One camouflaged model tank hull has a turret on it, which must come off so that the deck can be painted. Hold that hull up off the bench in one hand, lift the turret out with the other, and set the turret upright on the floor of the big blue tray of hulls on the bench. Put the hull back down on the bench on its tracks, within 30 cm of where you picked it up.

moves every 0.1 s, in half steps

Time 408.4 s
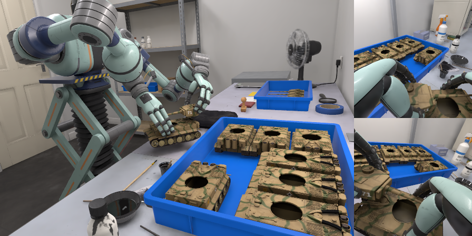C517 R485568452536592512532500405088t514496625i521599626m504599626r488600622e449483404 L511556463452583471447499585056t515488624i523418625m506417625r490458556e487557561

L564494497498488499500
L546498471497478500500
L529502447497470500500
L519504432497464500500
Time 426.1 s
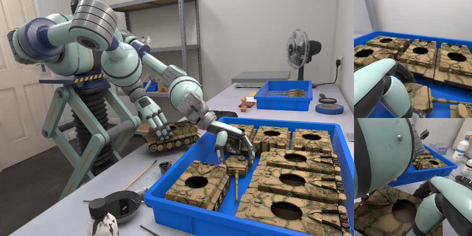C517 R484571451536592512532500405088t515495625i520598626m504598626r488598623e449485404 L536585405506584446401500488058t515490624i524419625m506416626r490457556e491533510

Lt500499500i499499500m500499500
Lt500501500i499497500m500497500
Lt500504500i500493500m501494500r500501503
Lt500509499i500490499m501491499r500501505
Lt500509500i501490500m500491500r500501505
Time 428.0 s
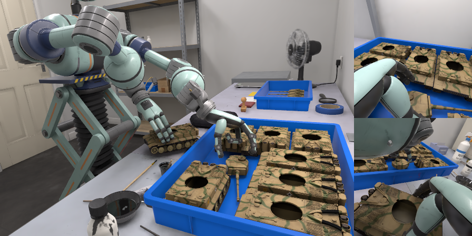C517 R484574451533594511532499405088t514495625i521597626m504598626r488599623e449489404 L536575406507583445401500488077t515499624i524407625m506407625r490460566e497525512

R498512503500500500500t501541500r500497500 L503422540t500502500i500498500m500498500
R498510503 L509430559t500501500i500499500m500499500
R498506503e496514492 L517442579t500502500i500498500m500498500
R496504502e492518487 L521448590t500501500i500499500m500499500
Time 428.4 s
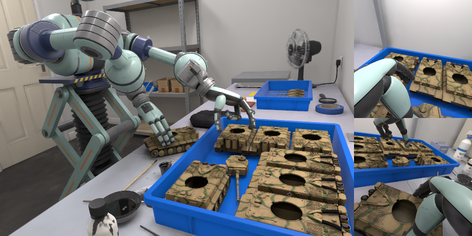C517 R485577451533594511533499405088t514495625i521597626m504598626r488599622e450491404 L538560417507583445401500487081t515501624i524405625m506405625r490460566e505521524

Re493514490 L523452591t500502500i500498500m500498500
L521460584502500501500t500501500i500499500m500499500
Rt502541500r499496501 L515466565m500499500
R499500502t502531502i500480502m499489500r499497501 L508478543e509488529
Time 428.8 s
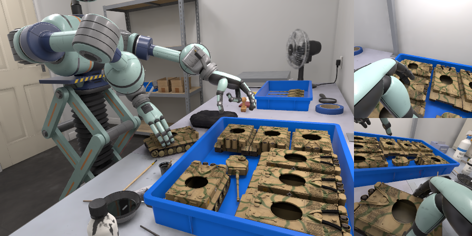C517 R484577451533594510532499405088t514495625i521597626m504598626r488599622e449493404 L543551434507584446401500487084t515503624i524404625m506404625r490460566e511518541

Rt500510502i500493501m500496500r500499500 L502488521
Rt500499500i500501500m500501500r500501500
R497500500502500501500 L499500502
Ri500501500m500501500r500501500
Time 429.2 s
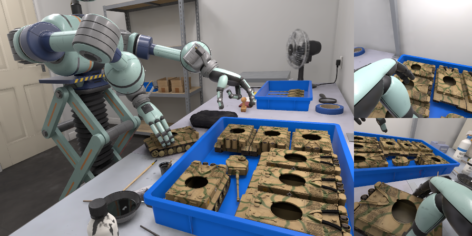C517 R484577451533594510532499405093t515491624i521600626m504599626r488599622e449493404 L544550437506584446401500487084t515503624i524404625m506404625r490460566e512517543

Rt500501500m500501500r500502500
Rt500499500i500502500m500503500r500504500
Rt500495498i500507498m500508499r500509498
Rt500489495i500510496m500511497r500511496
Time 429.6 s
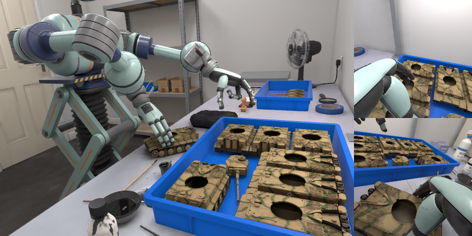C517 R484577451533594511532500405096t515490623i521603625m504603625r488604622e449493403 L544550437506584446401499487084t515503624i524404625m506404625r490460566e512517543

Rt500489494i500509495m500511496r500510496
Rt500494497i500507496r499505497
Ri500506496
Rt502501501i500505497
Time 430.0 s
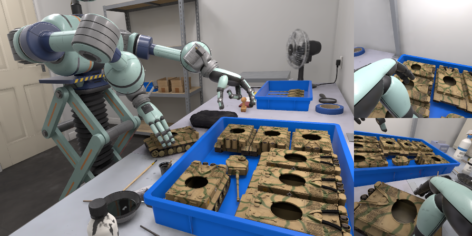C517 R484577451533594511532500405096t515480619i521608623m504613622r487613618e449493403 L544550437506584446401500487084t515503624i524404625m506404625r490460566e512517543

Rt500501500i500504497
Ri500504497
Ri500504497
Rt500499500i500504497
R498496503i500504497
R496490502
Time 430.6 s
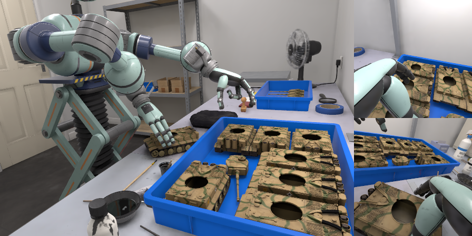C517 R484577451533594511532500405096t515481619i521609623m504614622r487613618e449492403 L544550437506584446401500487084t515503624i524404625m506404625r490460566e512517543

R493478500
R490458497
R485438497
R484418495i501504497
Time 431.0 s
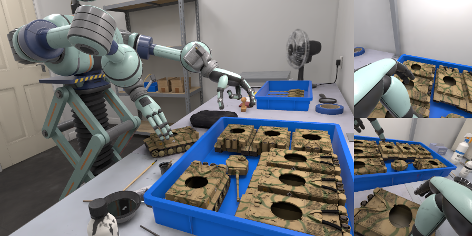C517 R483569450533594511532500405096t515481619i520609623m504614622r487613618e447487401 L544550437506584446401499487084t515503624i524404625m506404625r490460566e512517543

R482412497i501504497
R485428497
R488450499i500504497
R493474500i500504497
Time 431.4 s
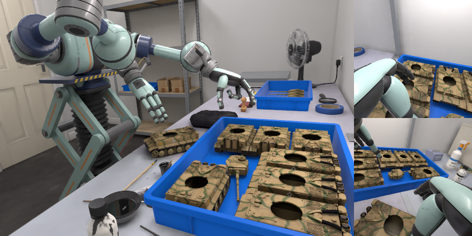C517 R480554449533594511533500405096t515481619i521609623m504614622r487613618e443476398 L544550437506584446401500487084t515503624i524404625m506404625r490460566e512517543

Ri500504497
Ri500504497
Ri500504497
Ri500504497
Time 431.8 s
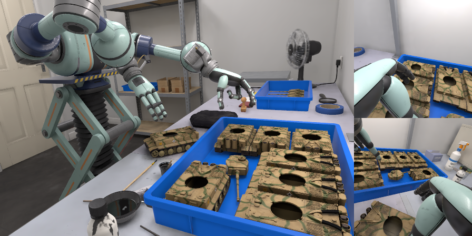C517 R480553449533594511533500405096t515481619i521609623m504614622r487613618e443476398 L544550437506584446401499487084t515503624i524404625m506404625r490460566e512517543

hold
hold
hold
hold
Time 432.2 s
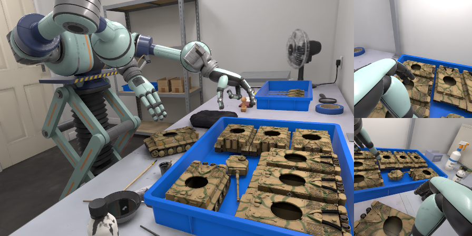C517 R480553449533594511533500405096t515481619i521609623m504614622r487613618e443476398 L544550437506584446401500487084t515503624i524404625m506404625r490460566e512517543

done
